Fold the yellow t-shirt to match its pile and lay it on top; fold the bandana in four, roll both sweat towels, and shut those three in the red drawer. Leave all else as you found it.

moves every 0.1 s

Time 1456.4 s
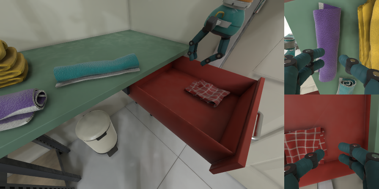C546 R555540338489598514438482577024t500479645i512520647m488520647e613444293 L411512268495600508453491588025t500522645i512480646m488480647e380431202 E482545

R484481487498502498500
R484480487497502498500
R485483487497502498500
R491489493
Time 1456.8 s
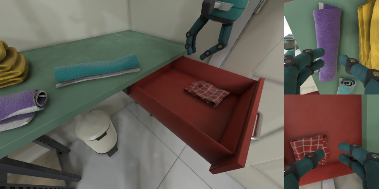C546 R548532333492599511440486579024t500479645i512520647m488520647e610439294 L411512268495600508453491588025t500522645i512480646m488480647e380431202 E482545

hold
R500500500
hold
R498499500t500496500i500505500m500504500
R490493498500502500500t500487500i500513500m500513500
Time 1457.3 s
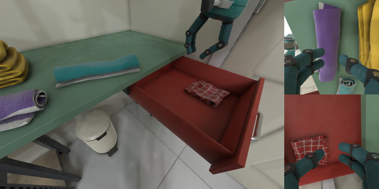C546 R548532332492599511440486579026t500478645i512521647m488521647e610439294 L411512268495600508453491588025t500522645i512480646m488480647e380431202 E482545

R481487497499503499500t500480500i500520500m500521500
R477485496499502499500t500475500i500525500m500525500
R475486496499502499500t500475500i500526500m500526500
R475487496499503499500
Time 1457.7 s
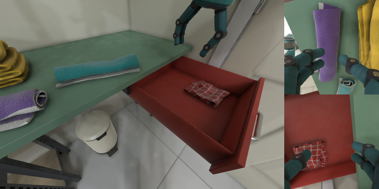C546 R538526331493599510443488581080t500451646i512547647m488547647e604436297 L411512268495600508453491588025t500522645i512480646m488480647e380431202 E482545

R475488497499503499500e479490508
R474490496499503499500
R473492496499503499500
R472493496499503500500
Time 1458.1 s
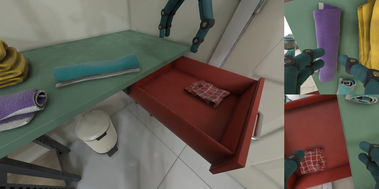C546 R527521329495599509447490584097t500442646i512557647m488557647e594433300 L411512268495600508453491588025t500522645i512480646m488480647e380431202 E482545

R472494497499502500500
R472496497499502500500
R472499497499503499500
R472500497
